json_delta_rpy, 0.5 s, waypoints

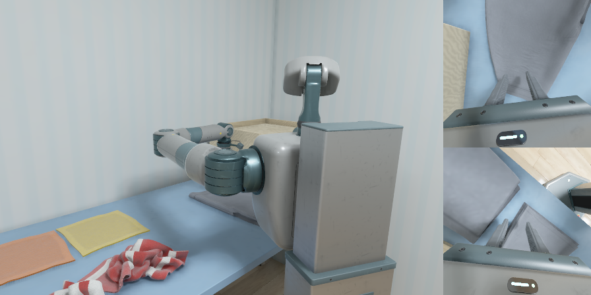R 455 -237 73, 0 0 -100, -81 58 0, 50. L 669 46 70, 1 0 -100, -80 60 -1, 50. Base. Camera -688 493 563, 93 -30 -22, -30 -95 1

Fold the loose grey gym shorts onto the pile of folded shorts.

{"right": {"position": {"x": 31.2, "y": 37.2, "z": 6.6}, "rotation": {"roll": 0.1, "pitch": -0.3, "yaw": 26.1}, "grip": 0.53}, "left": {"position": {"x": -88.5, "y": 16.6, "z": 8.6}, "rotation": {"roll": 0.3, "pitch": 0.6, "yaw": 26.7}, "grip": 0.53}}
